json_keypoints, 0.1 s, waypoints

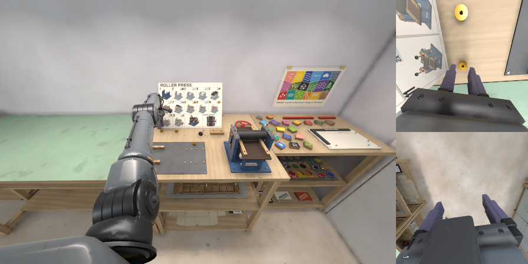R 420 -330 260, 0 0 -100, 0 -100 0, 94. L -1 939 45, 0 0 -100, -37 -93 0, 30. Base. Head 83 36. Camera 171 87 602, 10 80 -59, 99 -12 0
{"right": {"points": [420.2, -330.3, 379.8, 420.2, -273.3, 259.8, 420.2, -387.3, 259.8]}, "left": {"points": [-0.8, 938.3, 164.7, -10.5, 915.4, 44.6, 7.9, 962.1, 44.7]}, "base": [0.0, 0.0, 0.000], "head": [1.449, 0.636]}

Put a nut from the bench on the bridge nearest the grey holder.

{"left": {"points": [-0.8, 938.3, 158.7, -10.5, 915.4, 38.6, 7.9, 962.1, 38.7]}, "base": [0.1, 0.0, 0.000], "head": [1.448, 0.637]}
